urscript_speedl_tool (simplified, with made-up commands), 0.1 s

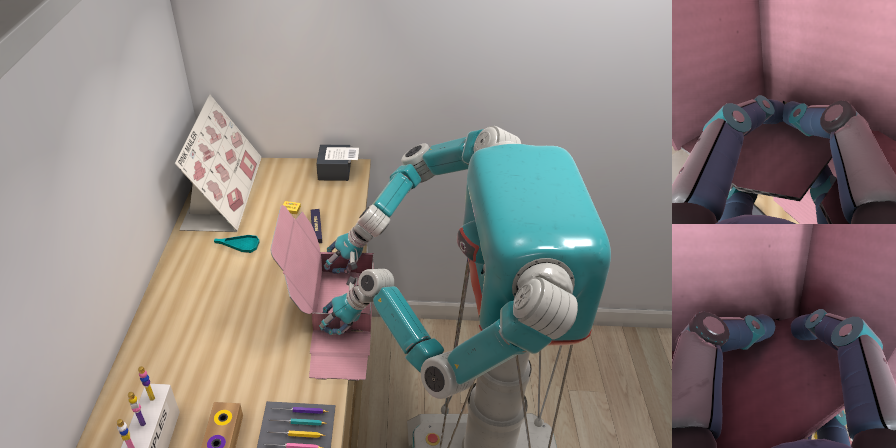R -79 1322 1396, -59 81 5, -57 -46 68, 13, tips 0 -18 122, 16 0 123, 0 9 122, -8 0 121. L -93 1326 1165, -64 77 3, 59 46 67, 1, tips 0 7 122, 7 0 122, 0 -8 123, -8 0 122. Base. Camera 2196, -3 64 77, 100 5 0

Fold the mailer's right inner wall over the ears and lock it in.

right: speedl(in_tool([0.007, 0.005, -0.002, 0.09, -0.02, 0.01]), a=5)
right: rq_move(230)
right: set_thumb([0.000, -0.025, 0.009])
right: set_index([0.038, 0.000, 0.010])
right: set_middle([0.000, 0.037, 0.003])
right: set_ring([-0.032, 0.000, 0.012])
left: speedl(in_tool([0.001, -0.001, 0.003, 0.00, 0.00, 0.00]), a=5)
left: rq_move(255)
left: set_thumb([0.000, 0.000, 0.000])
left: set_index([0.000, 0.000, 0.000])
left: set_middle([0.000, 0.000, 0.000])
left: set_ring([0.000, 0.000, 0.000])
set_base([0.000, 0.000, 0.00])
